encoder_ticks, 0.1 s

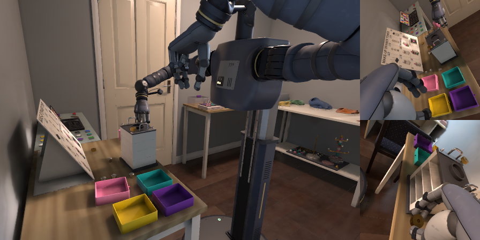R joints 46 82 -67 115 108 -50 -59, 386 -293 131, 1 0 -100, 21 98 0, 17, tips 15 31 124, 24 62 125, 6 64 125, -10 42 56, -22 42 51. L joints 95 74 -70 115 118 -78 -24, 419 249 397, 0 0 -100, -34 94 0, 26, tips 15 -26 124, 24 -67 125, 6 -67 125, -10 -40 66, -21 -39 60. Torso joints 756. Base. Camera 649 680 437, -41 -87 -26, -91 42 3
2572,2981,1282,3362,3276,1483,1371,17,15,31,124,24,62,125,6,64,125,-10,42,56,-22,42,51,3130,2887,1254,3358,3392,1157,1770,26,15,-26,124,24,-67,125,6,-67,125,-10,-40,66,-21,-39,60,756,0,0,2048

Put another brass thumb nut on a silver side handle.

2605,2976,1308,3423,3269,1429,1425,2,18,50,118,22,52,122,5,55,122,-11,42,56,-21,41,51,3130,2887,1253,3357,3392,1157,1769,26,15,-26,124,24,-67,125,6,-68,125,-10,-41,66,-21,-39,60,756,0,0,2048
